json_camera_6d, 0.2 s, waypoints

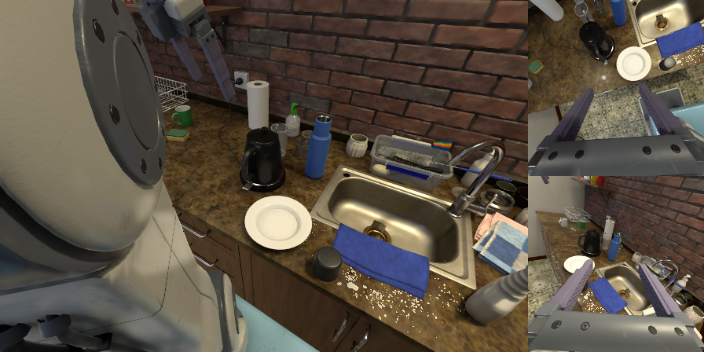R 374 84 221, -28 -44 85, 93 -33 14, 80. L -92 -164 398, 19 46 87, 72 53 -44, 80. Camera 621, 0 -76 -65
{"right": {"position": [0.374, 0.084, 0.221], "rotation": [-0.217, -0.834, -0.507, 0.935, -0.327, 0.138], "gripper": 0.080}, "left": {"position": [-0.092, -0.164, 0.398], "rotation": [0.666, -0.710, 0.229, 0.721, 0.535, -0.440], "gripper": 0.080}}

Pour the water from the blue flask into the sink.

{"right": {"position": [0.386, 0.054, 0.269], "rotation": [-0.267, -0.769, -0.581, 0.927, -0.370, 0.064], "gripper": 0.080}, "left": {"position": [-0.092, -0.164, 0.398], "rotation": [0.667, -0.709, 0.229, 0.721, 0.535, -0.441], "gripper": 0.080}}
